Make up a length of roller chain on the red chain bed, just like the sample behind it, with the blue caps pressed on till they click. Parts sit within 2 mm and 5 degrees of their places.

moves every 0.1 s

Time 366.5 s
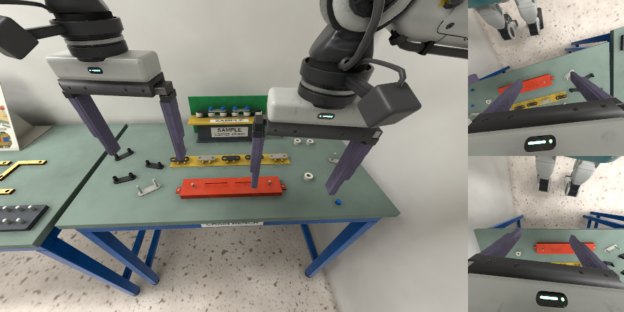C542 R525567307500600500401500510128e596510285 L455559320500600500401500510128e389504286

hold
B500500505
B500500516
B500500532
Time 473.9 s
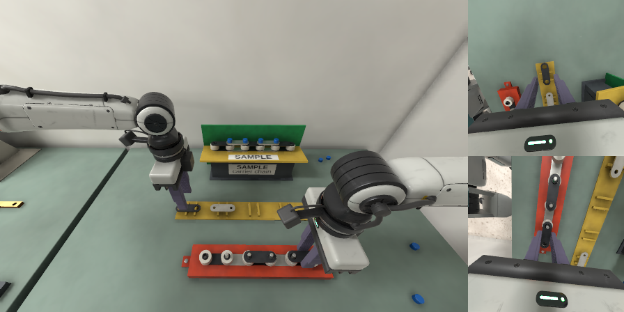C542 R538611290500600500501500600023e612534279 L464607325500600500501500600042e394525299

R500505500
R500504500
hold
hold
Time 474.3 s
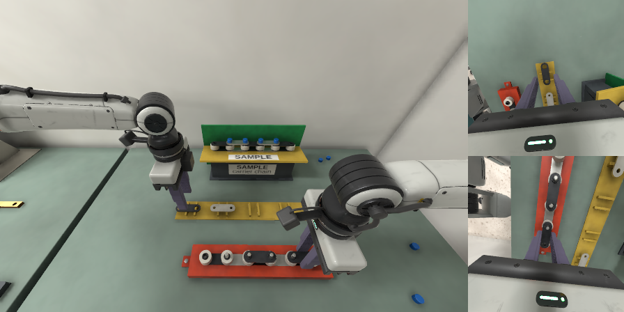C542 R538612290500600500501500600023e612534279 L464607325500600500501500600042e394525299

R500501500500499500510 L500505500
R500501500500499500508 L500511500
L500519500
L501524500
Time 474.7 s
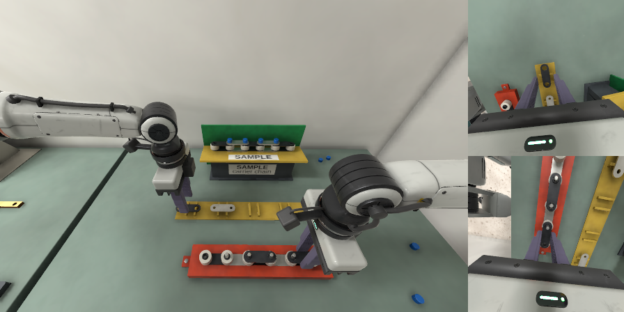C542 R538612290500600500500500600031e612534279 L464613325500600500501500600042e395527300

L500522500
L500514500
L500507500
hold
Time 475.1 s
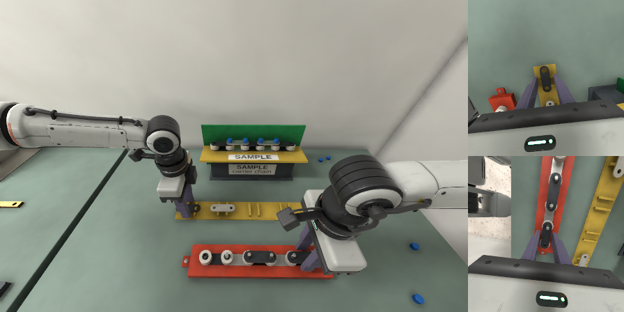C542 R538612290500600500500500600031e612535279 L464618325500600500500500600042e395530301

hold
L500499500500501500468
hold
hold
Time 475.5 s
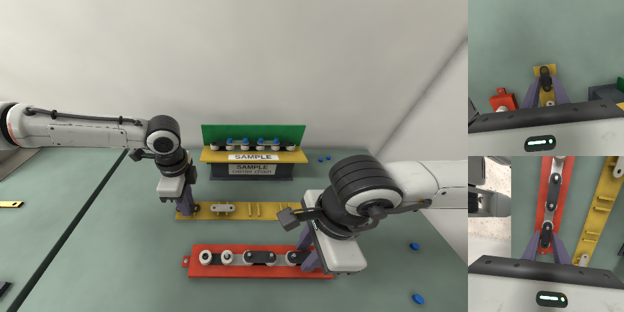C542 R538612290500600500500500600031e612535279 L464618325500600500501500600023e395530301

hold
hold
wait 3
R500494500 L500494500e500492499
R501488500 L500486500e499490498
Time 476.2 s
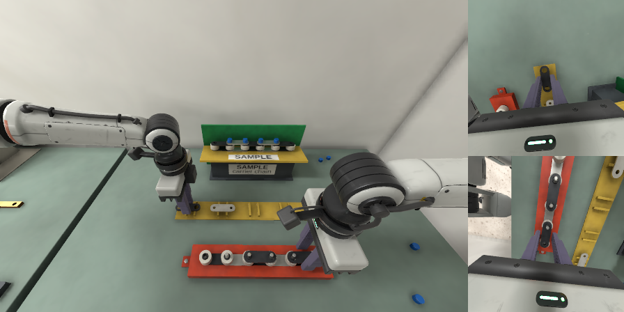C542 R538610290500600500500500600031e612534279 L464616325500600500501500600023e395529301

R502483502 L501475499e499487497
R503482505500500500511 L502469497e497488496
R508487514 L507473490e501488498
R515495523 L513483480
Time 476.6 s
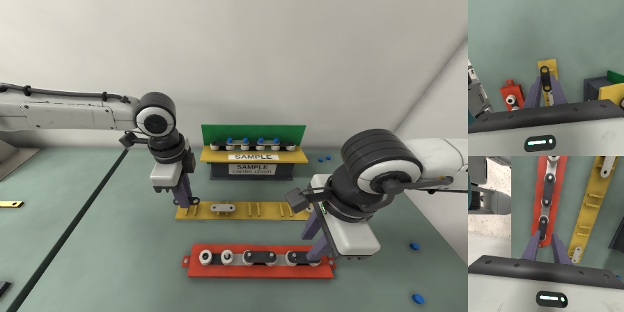C542 R541604295500600500500500600031e614531277 L466605322500600500501500600023e395524299

R522499534500501500500 L523492468
R528500543 L530498458
R531501547 L533501452
R530502546 L534502450e534492515
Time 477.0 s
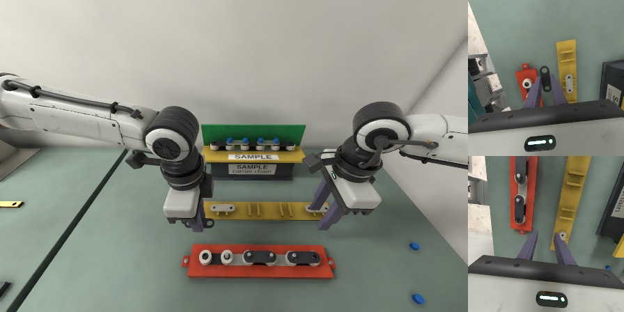C542 R553604313499600499501501600042e617532274 L479604304500600501501499600023e403521304

R526504540 L530503456
R520506531 L523505466
R512506519 L514505479
R506505510 L508503489
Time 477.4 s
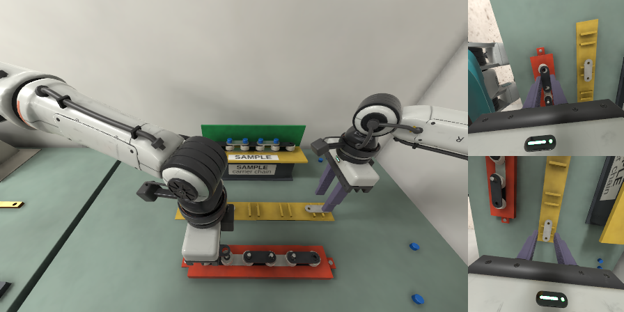C542 R561607324500600500501500600042e617534274 L487606291500600500501500600023e416520309

L504502495
L501501499
hold
hold
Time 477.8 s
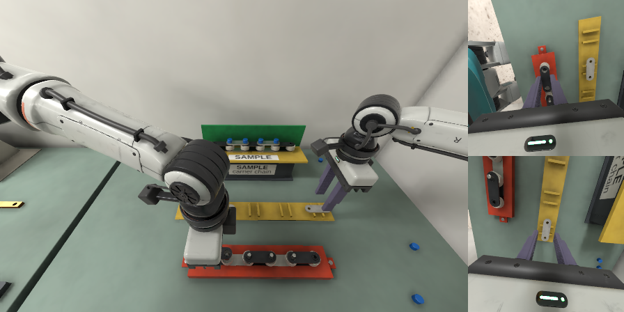C542 R561607325500600500501500600042e617534275 L488607290500600500501500600023e417520309

hold
L500500500500499500500
L500501500
L500503500
L500505500
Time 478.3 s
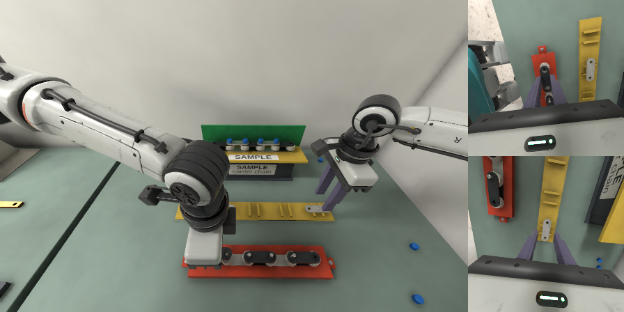C542 R561607325500600500501500600042e617534275 L488607290500600500500500600023e417520309

L500506500
L500505500
L500505500
L500506500
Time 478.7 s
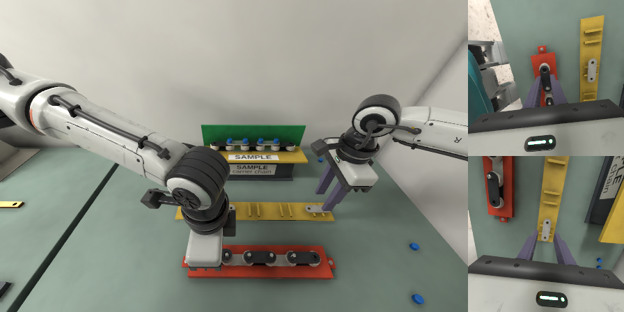C542 R561607325500600500501500600042e617534275 L488610291500600500500500600023e418522310

L500506500
L500505500
L500505500
hold
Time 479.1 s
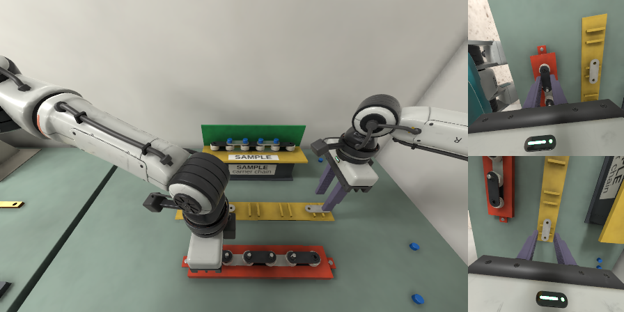C542 R561607325500600500501500600042e617534275 L488612291500600500500500600023e418523310

hold
R500505500 L500501500500500500510
R500511500 L500501500500500500508
R500519500
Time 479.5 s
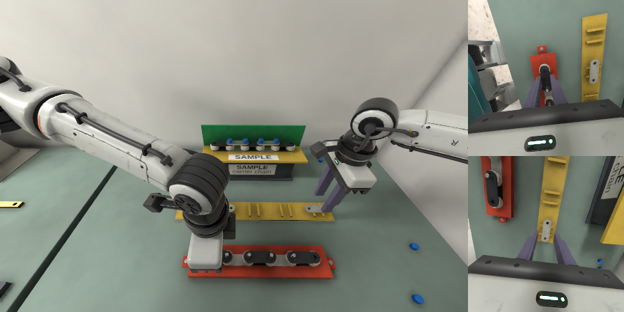C542 R561609325500600500501500600042e617535275 L488612291500600500500500600023e418523310

R500525500e499508502
R500522500e498506502
R500514500
R500506500
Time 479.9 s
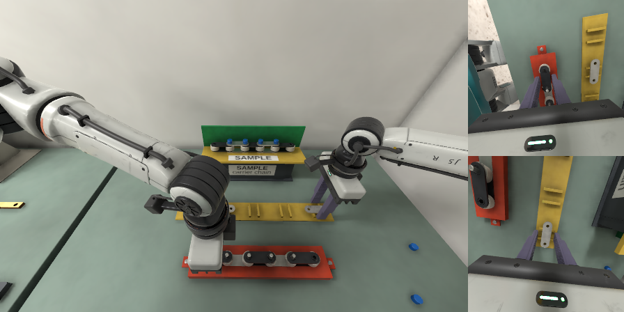C542 R561619325500600500500500600042e616539275 L488613290500600500500500600031e418524310

R500501500
R500500500500500500468
hold
hold
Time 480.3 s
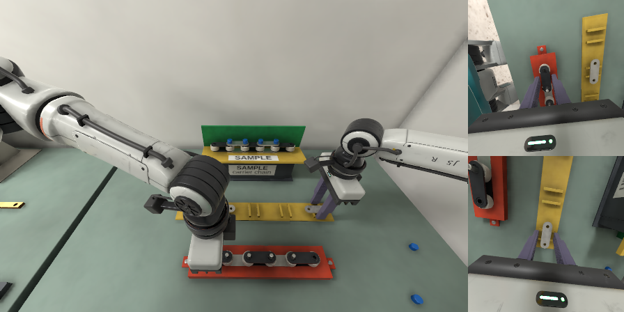C542 R561619325500600500500500600028e616539275 L488613291500600500501500600031e418524310

hold
hold
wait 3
R500493500 L500493500
R500484500 L500486500
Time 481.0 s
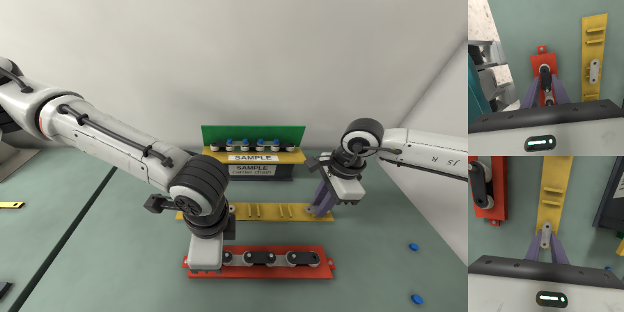C542 R561618325500600500500500600023e616539275 L488612291500600500500500600031e418523310

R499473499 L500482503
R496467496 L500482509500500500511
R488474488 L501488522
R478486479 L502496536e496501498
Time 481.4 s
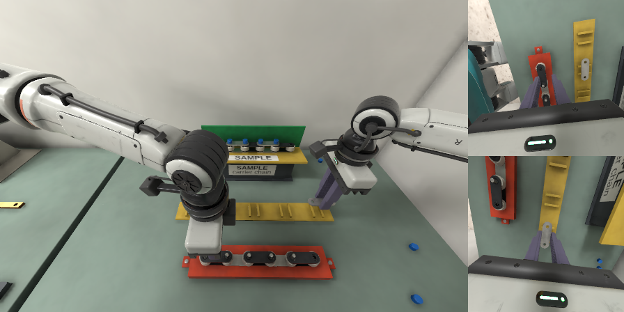C542 R559606323500600500501500600023e617534275 L488605295500600500500500600031e416520309

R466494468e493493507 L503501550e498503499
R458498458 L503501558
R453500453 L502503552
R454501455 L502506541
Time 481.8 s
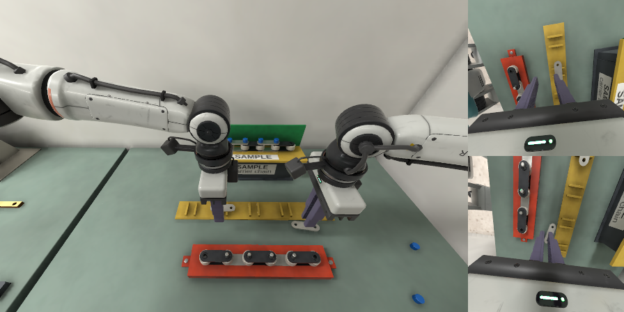C542 R541604306501600501500499600010e611531280 L489604318500600499500501600042e416522309

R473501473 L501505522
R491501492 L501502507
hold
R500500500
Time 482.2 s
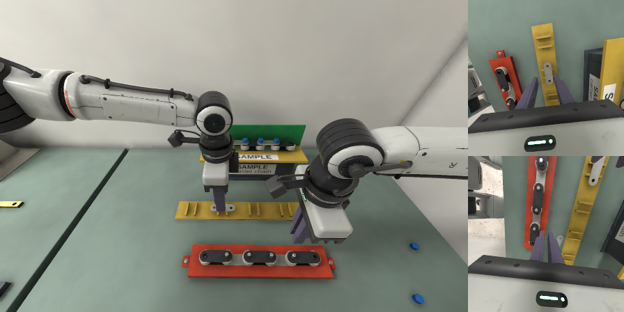C542 R534604299500600500500500600010e607531283 L489606323500600500500500600042e417524310

R500500500
R500500500500499500540 L500501502
R501500502500496500540 L500502505
R503500503500491500540 L500503507
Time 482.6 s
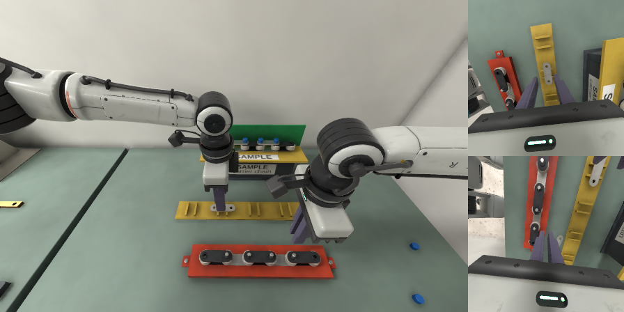C542 R535604299500600500498500600010e608531283 L489606324500600500500500600042e417524310

R505500505500485500540
R508500507500479500540
R510500508500473500540
R511500509500469500523
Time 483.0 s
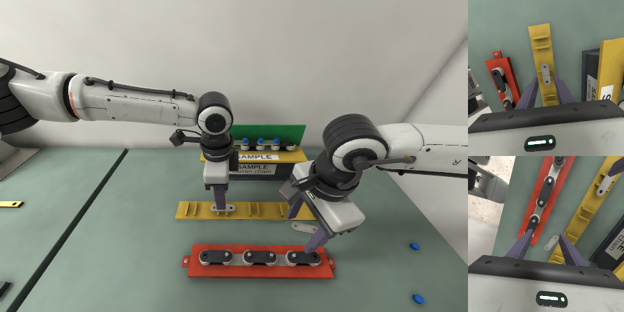C542 R538604302500600500468500595081e610532281 L489607325500600500500500600042e417524310

R511500510500468500500
R511500510500468500500
R511500509500468500500e504497495
R511500510500468500500e505499495
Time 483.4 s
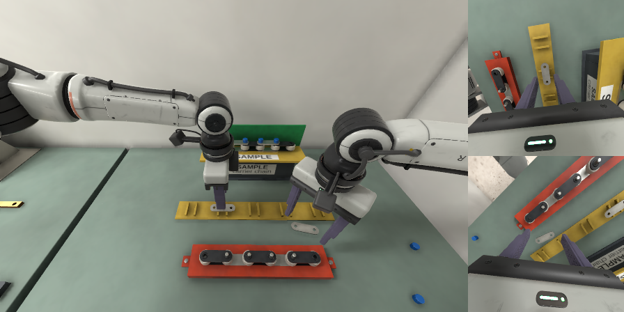C542 R542604306500600500427500569083e612532279 L489606325500600500500500600042e417524310

R510501510500469500500e503502497
R509505508500471500500
R508511507501476500500 L500501500
R507515505501483500500
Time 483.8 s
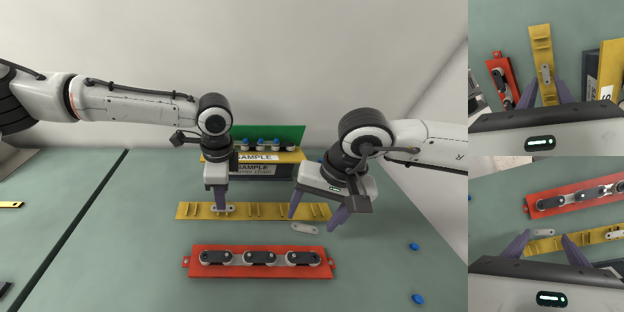C542 R546607310499600500405499532083e614535277 L489607325500600500500500600042e417525310

R504512503500490499500
R501508502500495499500
hold
hold
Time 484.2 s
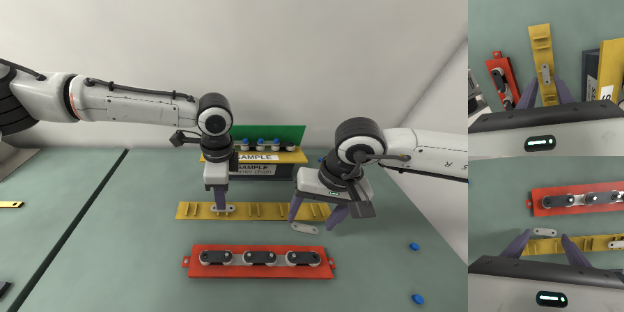C542 R548611311500600500403500522083e614536277 L489607325500600500500500600042e417525310

hold
R501505501500498501500
R502511501500497501500
R502519501500498500500
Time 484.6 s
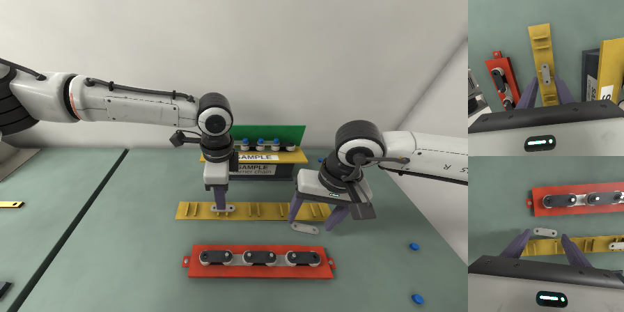C542 R548613311499600500402499520083e615537277 L489607325500600500500500600042e417525310

R500524500
R500521500
R500514500
R500507500
